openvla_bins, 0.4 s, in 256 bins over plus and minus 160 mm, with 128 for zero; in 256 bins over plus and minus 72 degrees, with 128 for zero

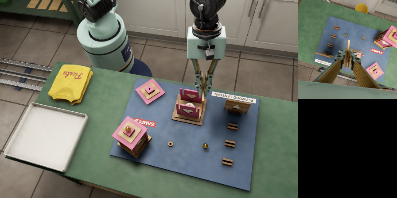R 206 -36 961, 10 74 67, -98 -4 19, 5. Camera 1103, -13 -47 -87

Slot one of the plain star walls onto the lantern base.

124 121 149 129 134 140 0
